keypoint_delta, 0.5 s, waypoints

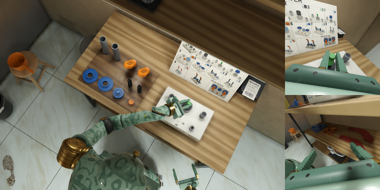R 254 1564 16, -20 37 90, 97 -5 24, 110. L 258 1297 363, 85 37 37, 40 0 -92, 20. Base. Camera 2266, 0 95 30, 100 0 0

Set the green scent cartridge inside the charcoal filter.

R500500500 L501509501491503518507503481 B500500500
